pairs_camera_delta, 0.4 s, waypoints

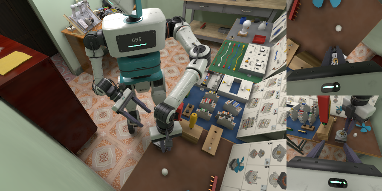R 7 116 755, 76 63 18, -45 70 -55, 82. L 108 252 697, 12 73 67, -97 22 -6, 18. Base. Camera 759, -10 -65 -75

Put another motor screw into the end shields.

R: position x=+0 y=+0 z=+0 rotation rx=-0.1 ry=+0.0 rz=-0.1 | L: position x=-3 y=-10 z=-10 rotation rx=-0.1 ry=-0.1 rz=+0.1 grip=-1 | base forward=+0 left=+0 turn_left=+0.0
